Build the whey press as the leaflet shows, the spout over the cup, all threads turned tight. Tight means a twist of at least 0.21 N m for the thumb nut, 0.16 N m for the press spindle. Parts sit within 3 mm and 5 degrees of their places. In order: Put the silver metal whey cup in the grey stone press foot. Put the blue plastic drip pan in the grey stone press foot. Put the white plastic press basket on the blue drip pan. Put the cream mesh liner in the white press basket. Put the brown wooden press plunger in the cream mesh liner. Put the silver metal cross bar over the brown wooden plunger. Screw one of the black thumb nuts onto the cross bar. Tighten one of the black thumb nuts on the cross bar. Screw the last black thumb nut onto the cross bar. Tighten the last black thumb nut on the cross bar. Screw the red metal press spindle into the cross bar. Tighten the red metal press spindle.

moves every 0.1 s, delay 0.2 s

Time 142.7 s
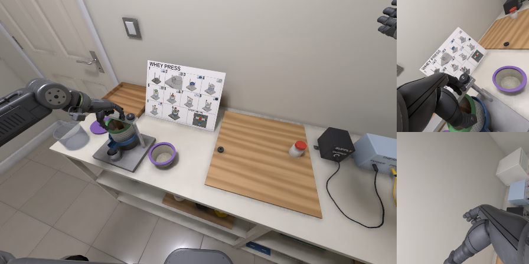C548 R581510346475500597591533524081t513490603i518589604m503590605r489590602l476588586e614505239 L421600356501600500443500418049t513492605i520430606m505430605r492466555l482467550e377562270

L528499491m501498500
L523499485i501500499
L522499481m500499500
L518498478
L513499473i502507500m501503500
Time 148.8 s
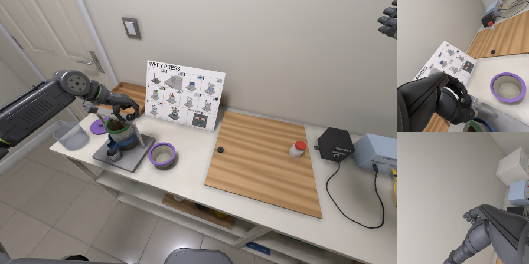C548 R581510346475500597591533524081t513490603i518589604m503590605r489590602l476588586e614505239 L432599360500600500424500435032t514483604i520438605m505438605r492466553l482467549e382565280

Lt499497500i500503500m500502500
Lt499492500i500506500m500508500r500500501
Lt499490500m500505500
Lt500496500i500501500m500499500
Lt501500500i500503499m500502499
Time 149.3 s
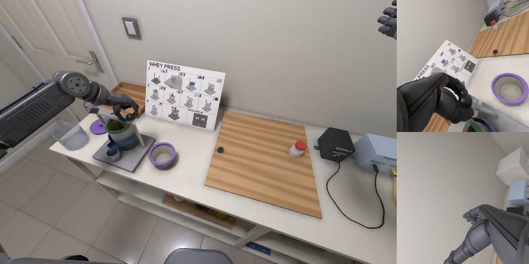C548 R581510346475500597591533524081t513490603i518589604m503590605r489590602l476588586e614505239 L432600360500600500425500434026t513479604i520441606m505440606r492466555l482467550e382565279

Lt501489497i499508498m500508498r500500499
Lt502479492i498514496m499514495r500500497l501500498
Lt503472489i498516495m499516494
L499499498500501500500
L499499499500507500500t501481493i499511497m500512496r500500498l501500498
L499499499500515500500t500482494r500500498e505499508
L499499499500521500500t500479492i498512496m500513495r500500498l500500498
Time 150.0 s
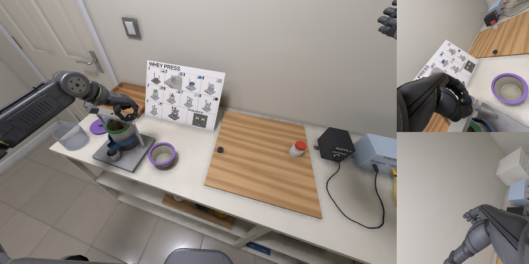C548 R581510346475500597591533524081t513490603i518589604m503590605r489590602l476588586e614505238 L432600359500600500425500434020t514476604i520444605m504442605r492467553l482467548e382565279

L500499499500525500500t499482494i498511497m500512496r500500498l500500498
L500499498500526500500r500500498
L500499498500525500500t499480493i498513497r500499498l500499498e511500515
L500499497500520500500t498477491i498514496m501512495
L500499497500514500500t497475490i498516495m501513495r500499499e505494508
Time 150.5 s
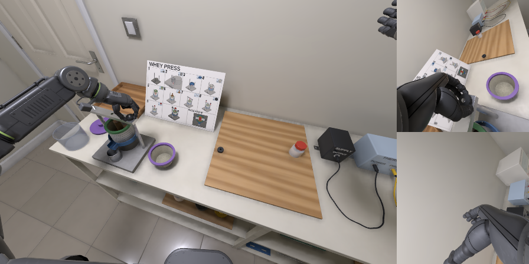C549 R581511346475500597591533524081t513490603i518589604m503590605r489590602l476588586e614505238 L432600360500600500409500458020t516476604i520443605m504443605r492467550l482467545e385566283

L500499497500510500500t496474488m501514494r500499499l500499499
L500499497500508500500t495474489
L500499497500507500500e503493506
L500499497500507500500
L499499499500507501500t495474489r499499499l500499500
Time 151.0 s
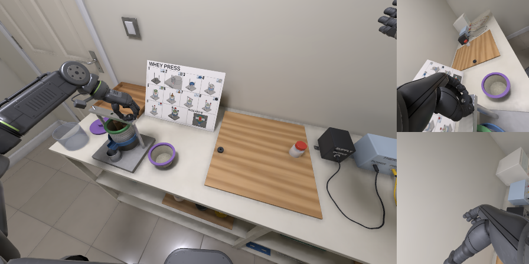C549 R581510345475500597591533524081t513490603i518589604m503590605r489590602l476588586e614505238 L432600359501600500403501475019t517475604i520444605m504443605r492465548l482466543e386564286

L499499499500507500500e504494507
L499499499500507500500
L499499499500507500500t494474489i498513496
L499499499500507500500e504494506
L499499499500507500500
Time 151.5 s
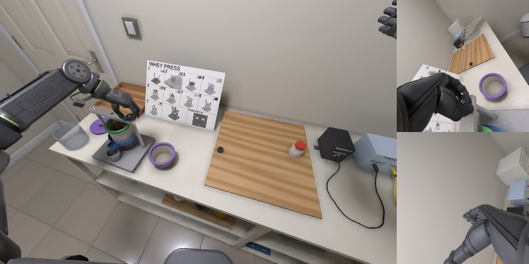C548 R581510346475500597591533524081t513490603i518589604m503590605r489590602l476588586e614505238 L432599359500600500402500482018t516475604i521446605m504443605r491464547l482465543e387562287

L499499499501507500500t493475489e503492505
L499499499501507500500
L499499499500506500500t492476489i497512496
L499499499500506500500e504494506
L499499499500505500500t491476489
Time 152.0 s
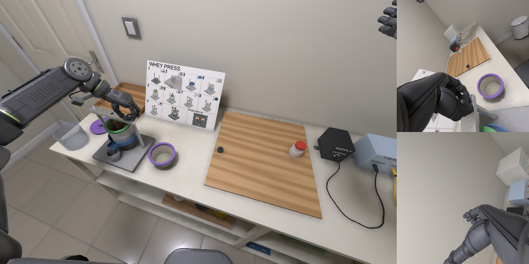C548 R581510346475500597591533524081t513490603i518589604m503590605r489590602l476588586e614505239 L432600359501600500400501492018t516475604i521446605m504442605r491464547l482465543e388560289

hold
hold
Lt490475489m501516494
hold
hold
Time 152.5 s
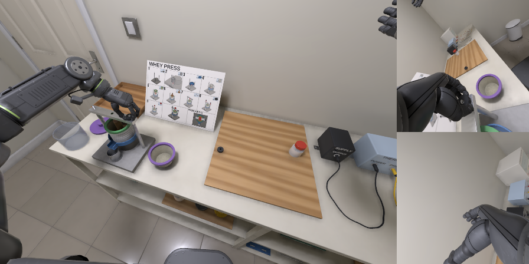C548 R581510346475500597591533524081t513490603i518589604m503590605r489590602l476588586e613505239 L431599359501600500400501496018t516474604i520446605m504442605r491464547l482465543e388558290

Lt495487496i499506498m501508497
Lt501500500i500500501m500501500
Lt500501500i500499500m500499500
Lt500502500i500499500m500499500
Li500499499m500498499
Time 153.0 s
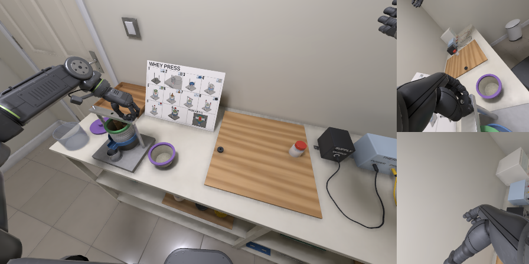C548 R581510346475500597591533524081t513490603i518589604m503590605r489590602l476588586e613505239 L431599359501600500400501497020t517476604i520444606m504441606r491464547l482465543e388558290

Lt499502500i500498500m500498500
Lt498506500i499494499m501495499r500500502l500502502
Lt497506500i499494499m501496500r500501503l500501502
Li500496500m501498500r501502504l501502504
Li500499500m501501500r500501505
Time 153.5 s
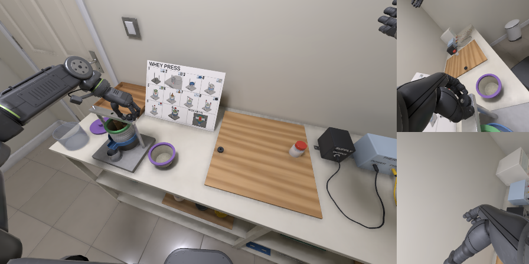C548 R581510346475500597591533524081t513490603i518589604m503590605r489590602l476588586e614505238 L431599359501600500400501497031t515481604i520438605m504436605r491465549l481466544e389558290

L500499499500490501500t499501500i500501500m501503500l500500501
L500499499500471501500i500501500l500500501e485495483
L500500499500453501500m500501500r500500502l500500501
L500499498500442500500
L501499498501449498500l500500501
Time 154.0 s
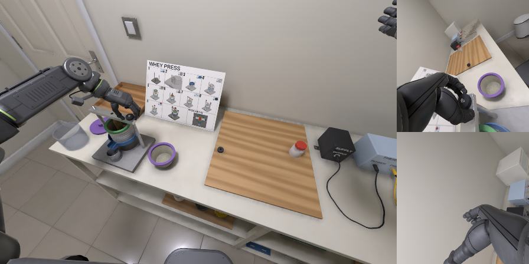C549 R581510346475500597591533524081t513490603i518589604m503590605r489590602l476588586e614505238 L431600360499600500404499474033t513483604i520438605m505438605r491466554l482467547e385557286

L501498498501466498500r500500501l500500501
L501499499l500500501
L501499500501493499500m500501500l501500501
Ll501500501
hold
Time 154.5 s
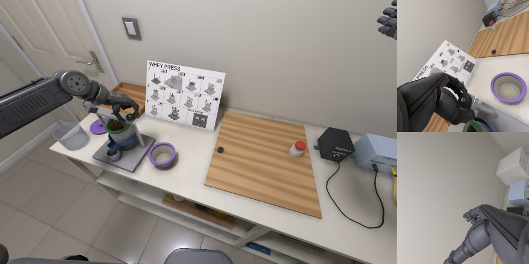C548 R581510346475500597591533524081t513490603i518589604m503590605r489590602l476588586e614505239 L432600360500600500425500434033t513483604i520438605m505437605r491466555l482467549e380555279

Lt499495500i500506500m500505500l500500501
Lt499490500i500510500
Li500505500m500505500
Lt500497500i500499499m500500499
Lt501496499i499505499m500504499
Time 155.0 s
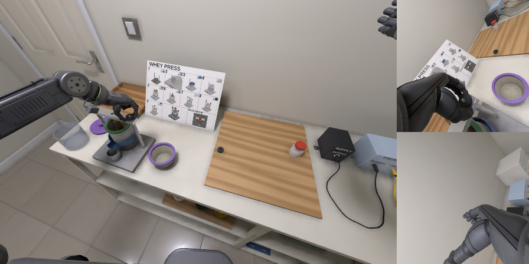C548 R581510346475500597591533524081t513490603i518589604m503590605r489590602l476588586e614505238 L432599360500600500426500433024t512478605i520442606m505441606r491466555l482467550e380555279

Lt502485495i499511497m500509497r500500498l501500498
Lt503475490i498517495m500515494
Lt503473489i498517495m500516494r500500497
L500499498500504500500i497517495l500500498
L500499498500512500500t502474489r500500498e504498507
L500499498500519500500m499515494r500500498l500500498
L499499498500523500500r500500498l501499498
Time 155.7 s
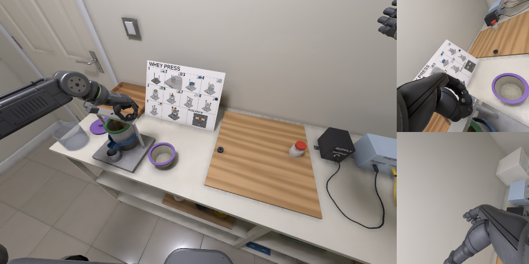C548 R581510346475500597591533524081t513490603i518589604m503590605r489590602l476588586e614505238 L432600360500600500425500434021t513476604i521443605m506442605r492466553l482467548e380555279

L499499498500525500500
L500499498500526500500t499474489r500500498l500499498
L500499498500523500500
L500499498500518500500
L500499497500512500500t494475489m500513495r500499498l500499498
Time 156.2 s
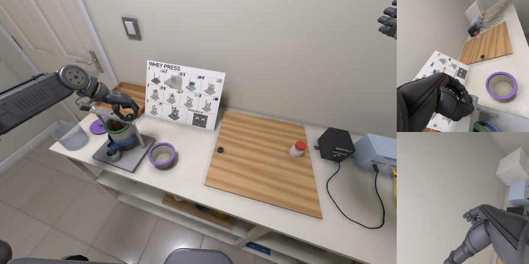C549 R581510346475500597591533524081t513490603i518589604m503590605r489590602l476588586e614505238 L432600360500600500408500461020t518475604i520443606m504443605r492466550l482466545e383556283

L500499497500509500500
L500499497500508500500
L500499498500507500500t491475489r500499499
L500499497500507500500
L500499498500507500500
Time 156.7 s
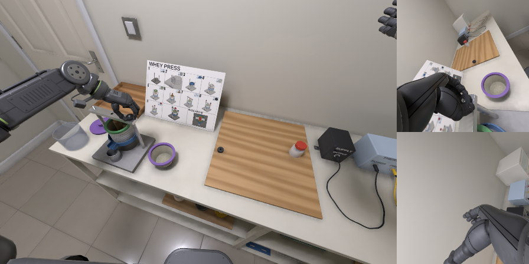C549 R581510345475500597591533524081t513490603i518589604m503590605r489590602l476588586e614505238 L432600360500600500403501474019t519474604i519443606m503443605r492465548l482465543e385557286

L500499498500507500500t490475489m502513495r500499500
L500499497500507501500
L500499497500507501500
L500499497500507501500t491475489i499517494
L500499497500507500500
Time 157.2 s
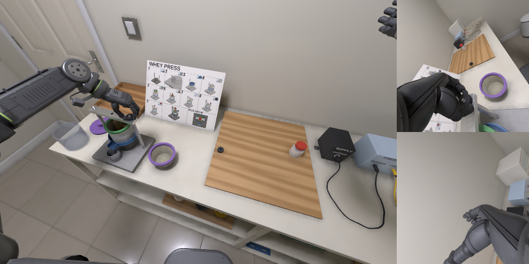C549 R581510345475500597591533524081t513490603i518589604m503590605r489590602l476588586e614505238 L432599360501600500401501484020t516475604i519442606m504443605r492464547l482465542e387557287

L500499497500508500500e505495506
L500499497500508500500
L500499497500508500500
Lt492474488i498516495
hold
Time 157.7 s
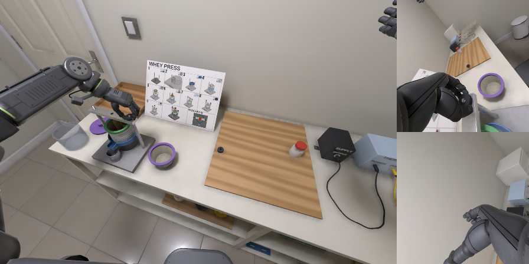C549 R581510345475500597591533524081t513490603i518589604m503590605r489590602l476588586e614505238 L431599360501600500400501492020t514475604i521443606m504443605r492464547l482465542e388556289

L499499496500503501500
hold
hold
hold
hold
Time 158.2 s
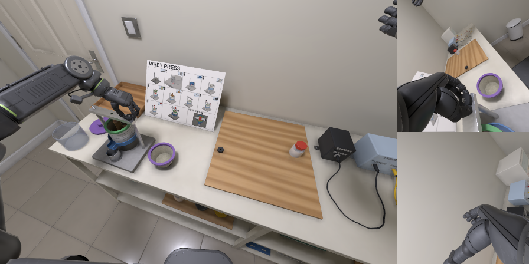C549 R581510345475500597591533524081t513490603i518589604m503590605r489590602l476588586e614505238 L431599360500600501400500496020t512476604i521443606m504443605r492464547l482465542e388556289

L500499497500500500500t496487496i498508498m501507498e501496501
L500499497500499500500t501500500i499500500m500501500e501495502
L500499497500498500500t500501500i500499500m500499500e500493501
L499498497e500492501
L499489497500498500500i501500500
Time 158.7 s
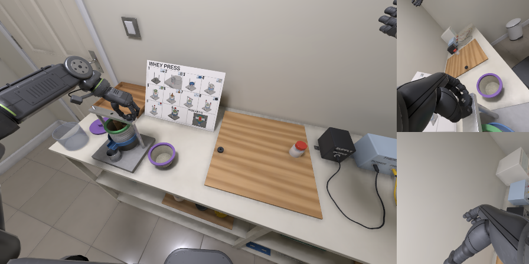C549 R581510345475500597591533524081t513490603i518589604m503590605r489590602l476588586e614505238 L431599360500600501400500495023t513477604i521442606m503442606r492464547l482465542e388555289

L500479497t500501500i500499500m500500499
Re499499503 L507467495500498500500t500508500i500493500m500494499r500500501l500501501e499483499
L516463490500497500500t500510500i499492499m501491499r500501504l500502504e498480498
L531480482500495500500i499494499m502494500r500501503l500501503e495486494
L544504474499493500500i499498500m502499500r500502505l501502503
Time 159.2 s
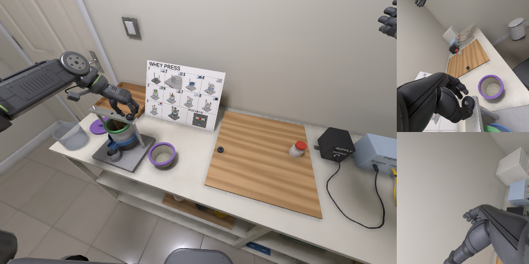C548 R581510346475500597591533524081t513490603i518589604m503590605r489590602l476588586e614505238 L432594359500600501400500493027t512479604i521440606m503439605r492464547l482465543e387551289

L552523468499492500500m501502500r500500503l501501503
L556532466500491500500l500501503
L559535466500491499500r500500502
L561536468500491499500r500501502l500500502
L563536473500491498500
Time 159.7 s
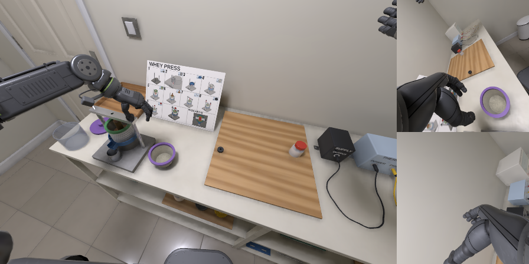C548 R581510346475500597591533524081t513490603i518589604m503590605r489590602l476588586e614505239 L450596350499600500401499483041t512487604i520434606m505434605r492465553l482468548e385550287

L565537480500490498500
L567536490500490499500
L568535500500490499500
L569533509501491499500e549512539
L568532516501491499500e555513538
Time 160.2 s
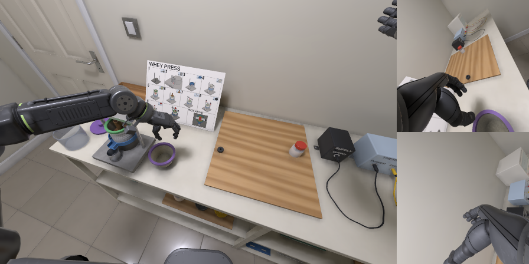C548 R581510346475500597591533524081t513490603i518589604m503590605r489590602l476588586e614505239 L474611342499600500405499470041t512487604i520434606m505434605r492466555l482468550e394554297

L568531520501491499500e562516536
L567530522501490499500e564518531
L567530523501490499500e567520526
L566530523502490499500
L564532522502490499500
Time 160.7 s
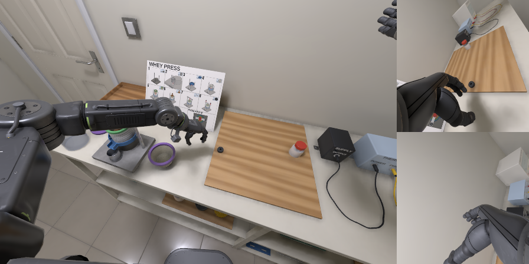C548 R581511346475500597591533523081t513490603i518589604m503590605r489590602l476588586e613505238 L500623350499600499409499458041t512487604i520434606m505434605r492466555l482468550e417560310

L558533520502491500500
L541533514501493500500
L523531507
L509522502501497499500
L502513500
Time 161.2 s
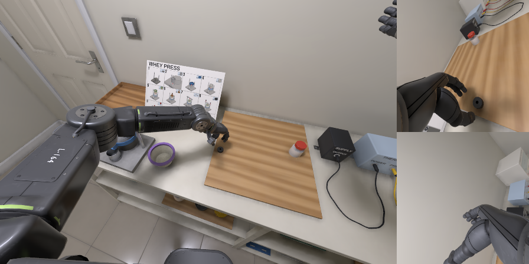C548 R581510346475500597591533523081t513490603i518589604m503590605r489590602l476588586e613505238 L522635358499600499414499449041t512487604i520434606m505434605r492466555l482468550e439569314

hold
hold
L500500499501500500500
hold
hold
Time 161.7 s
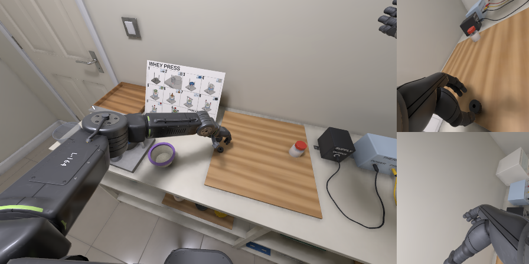C548 R581510346475500597591533524081t513490603i518589604m503590605r489590602l476588586e613505238 L523640358500600500415500447041t512487604i520434606m505434605r492466555l482468550e441571313

hold
L498499499
hold
L498499499
L498499499
hold
L498499499
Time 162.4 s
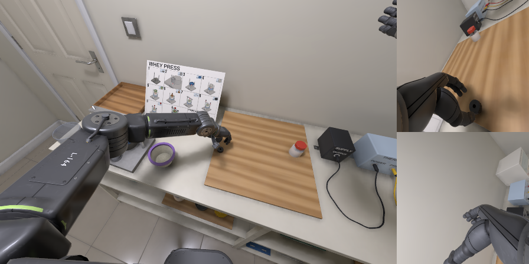C548 R581510346475500597591533524081t513490603i518589604m503590605r489590602l476588586e613505238 L523640358500600500415500447041t512487604i520434606m505434605r492466555l482468550e441571313

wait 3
L498506499
L498513499
L498521498e507510497
L499525498
L499523498
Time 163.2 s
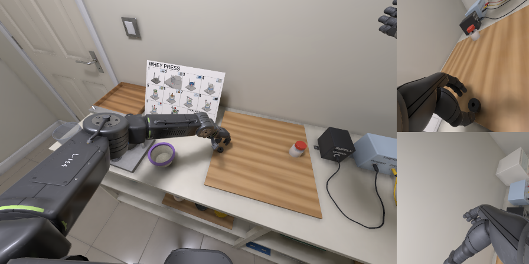C548 R581510346475500597591533524081t513490603i518589604m503590605r489590602l476588586e613505238 L523643359500600500415500447041t512487604i520434606m505434605r492466555l482468550e441573313

L499518499
hold
L499505499
hold
Lt501497500i500504499m500502500
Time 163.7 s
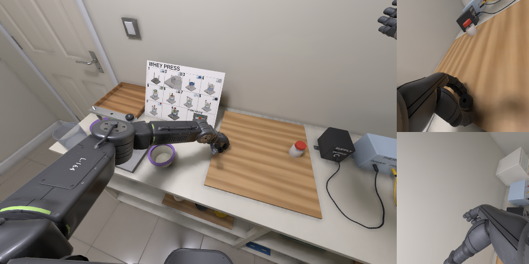C548 R581511346475500597591533524081t513490603i518589604m503590605r489590602l476588586e613505238 L523650358500600500415500447041t512487604i520434606m505434605r492466555l482468550e443576312

Lt501492500i500509499m500508500
Lt500488500i500512500m500512500
Lt500496500i499501500m500501500
Lt500501500i499500500m500501500
Lt500499500i499502500m500502500
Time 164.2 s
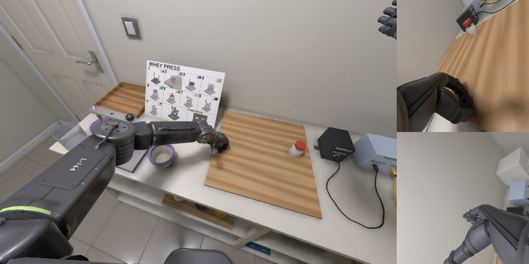C548 R581510346475500597591533524081t513490603i518589604m503590605r489590602l476588586e613505238 L523651358500600500415500447025t512480604i520443605m505443605r492466555l482468550e444577312

Lt501493499i500506499m500506499r500500499l500499499
Lt501488498i500508499m500507498r500500497l501500498
L499498498t501487497m500506498
L499489498500499500500t501487497i499507499m500507498l501500498
L496478499500498500500t501487497i499507498r500500498l500500498
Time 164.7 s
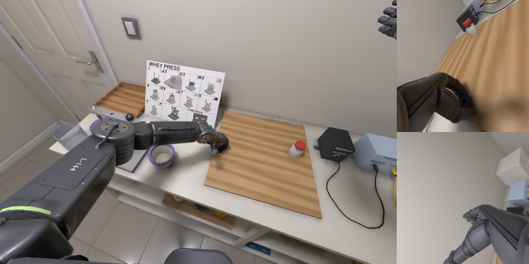C548 R581510346475500597591533524081t513490603i518589604m503590605r489590602l476588586e613505238 L523651358500600500415500447023t513479604i520444605m506444605r492466553l483467548e444577312

L484465501500493500500r500500498
L469456503500488500500r500500498l500500498
L455452505500484500500e453470502
L447450506500482500500r500500498l500499498e449469498
L443450506499481500500e448468494
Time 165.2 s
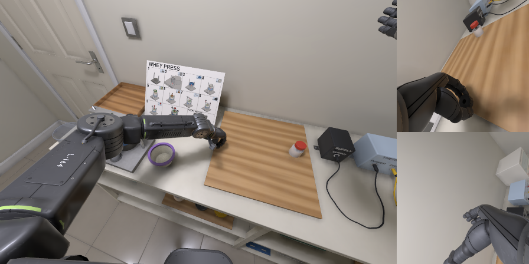C548 R581510346475500597591533524081t513490603i518589604m503590605r489590602l476588586e613505238 L515638359500600501421500438022t513479604i520445605m506444605r492466550l482467545e434570313

L441449506499481500500
L441450506499481500500r499499499l500499499
L440449506500481500500
L440450507500481500500
Re499499503 L440450507500480500500e460473480
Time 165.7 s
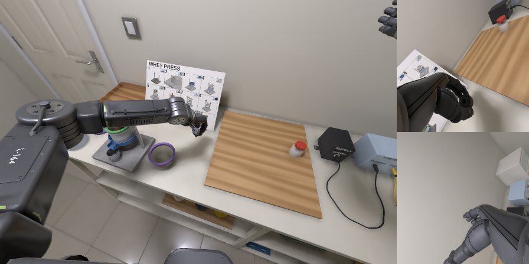C548 R581510346475500597591533524081t513490603i518589604m503590605r489590602l476588586e614506238 L494619362500600500439500421022t513479604i520445605m506444605r492466548l482466544e414558309

L440450507499480500500r500499499l500499499e464474480
L440450506499480500500e466475478
L439452506499481500500e469476477
L436456507499481501500
L433463507499480501500
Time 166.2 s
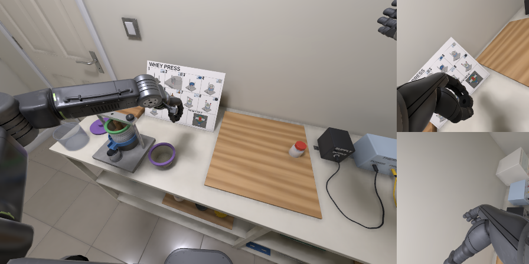C548 R581511346475500597591533524081t513490603i518589604m503590605r489590602l476588586e614506239 L471600365501600501462501407022t513479604i520445605m506444605r491465547l482465543e399549300

L430469508500480501500
L427477508500480500500
L424484509500480500500
L423491509500480500500e479499476
L423495509500480501500e482500478
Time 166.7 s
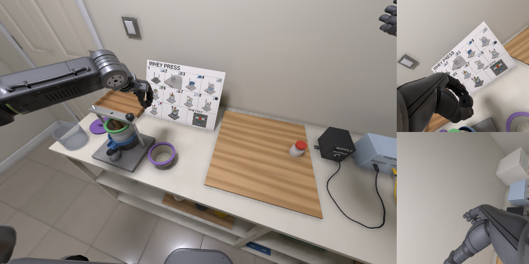C548 R581510346475500597591533524081t513490603i518589604m503590605r489590602l476588586e614505238 L444588368501600500488501401022t513479604i520445605m506444605r491465547l482465543e388544290

L423497509500480501500e485498480
L424499508500481501500t502486496r500499500
L424498508500481500500
L425499508500481500500
L427502508500480500500
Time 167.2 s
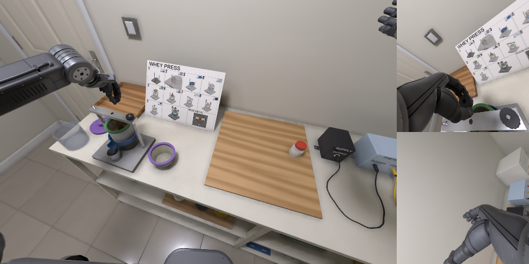C548 R581510346475500597591533524081t513490603i518589604m503590605r489590602l476588586e614506239 L414587372500600500514500401022t513479604i520445605m506444605r492464547l482464543e382545281

L433506507500481501500
L452513505500485501500
L474518502
L490517500
L498510499501498501500
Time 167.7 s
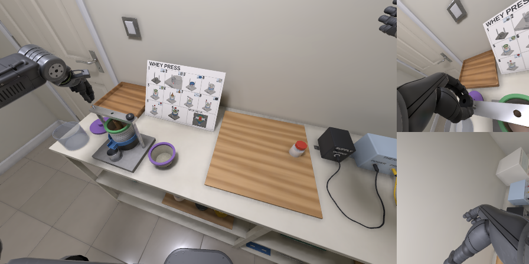C548 R581510346475500597591533524081t513490603i518589604m503590605r489590602l476588586e614505239 L391590375501600500536499407022t513479604i520445605m506444605r492464547l482465543e380547279

L500504499
hold
hold
hold
hold
hold
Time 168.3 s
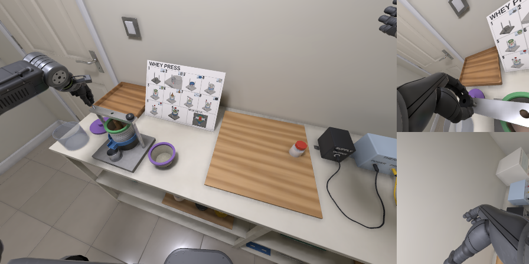C548 R581510346475500597591533524081t513490603i518589604m503590605r489590602l476588586e614505239 L390593375500600500537500407022t513479604i520445605m506444605r492464547l482465543e380548279

hold
L502499498
L503499498
hold
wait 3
L500502500
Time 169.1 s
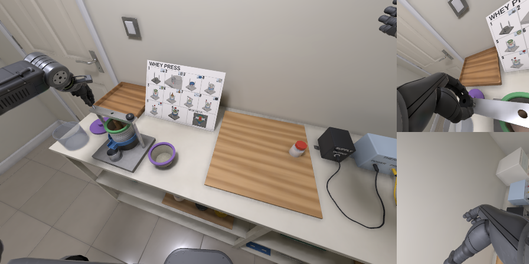C548 R581510346475500597591533524081t513490603i518589604m503590605r489590602l476588586e614505239 L391593375500600500537500407022t513479604i520445605m506444605r492464547l482465543e380548279

L500504500
L500505500
L500505499
L500505499
L500504499
hold
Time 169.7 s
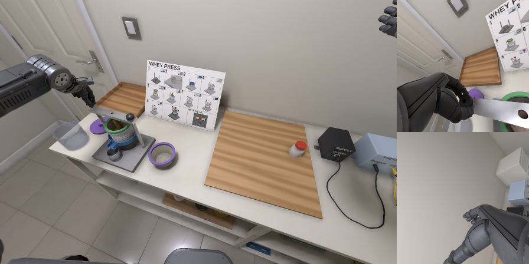C548 R581510346475500597591533524081t513490603i518589604m503590605r489590602l476588586e614505239 L390595375500600500537500407022t513479604i520445605m506444605r492464547l482465543e380548279

L501501499
hold
hold
Lt500487497
hold
L500500499
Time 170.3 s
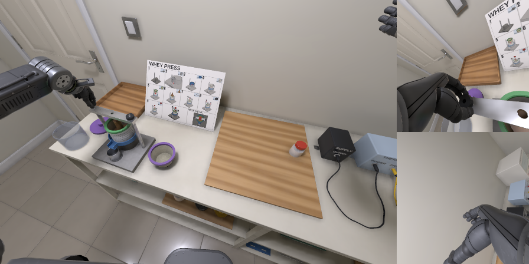C548 R581510346475500597591533524081t513490603i518589604m503590605r489590602l476588586e614505239 L391596375500600500537500407022t513479604i520445605m506444605r492464547l482465543e380548280

L500502499
L500505498e501499502
L500506498e501498502
L500505499
hold
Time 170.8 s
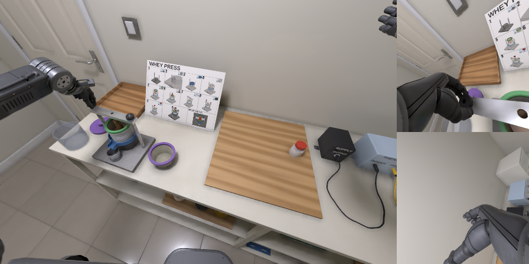C548 R581510346475500597591533524081t513490603i518589604m503590605r489590602l476588586e614505239 L390597375500600500537500407022t513479604i520445605m506444605r492464547l482465543e380548280

L500501499500501500500
L500500499500508500500
L500500499500515500500
L500500499500521500500
L500500499500523500500
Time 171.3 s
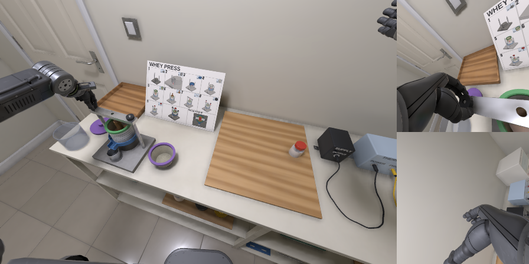C548 R581511346475500597591533524081t513490603i518589604m503590605r489590602l476588586e614506239 L390599375500600500534500406022t513479604i520445605m506445605r492464547l482465543e380549279

L500500499500517500500
L500499499501510500500
hold
hold
hold
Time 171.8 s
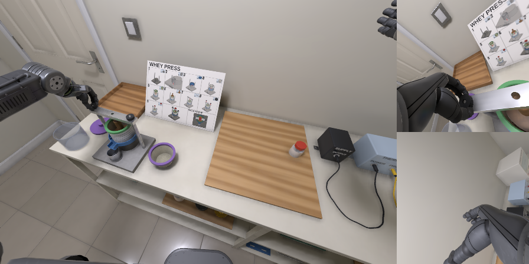C548 R581511346475500597591533524081t513490603i518589604m503590605r489590602l476588586e614506239 L390599375500600500511500401022t513480604i520445605m506445605r492464547l482465543e379550278

hold
L500500498t501489498i499505499m500504499
L501500496499500500500t500496500i500502500m500501500
L501500494t500501500i500499500m500499500
L501500492t500502500i500499500
L501500490t500503499i500499499m500499499
L502499489t500504500i500499500m500499500
L508499489t500506500i499497499m500496499r500501501l500501501
